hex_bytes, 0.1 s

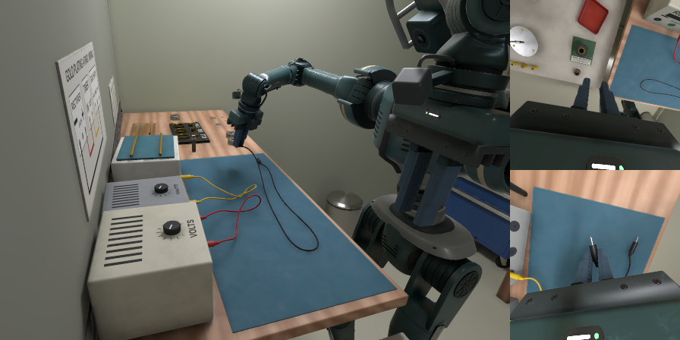R -38 360 1016, -22 95 21, 70 1 71, 12. L 190 179 312, -9 100 -3, -34 0 94, 20. Base. Camera 453, 2 41 91, 100 -5 0

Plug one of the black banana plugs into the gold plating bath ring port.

81277A7F283E7FC71CFFF800800800800800800D1E800800800
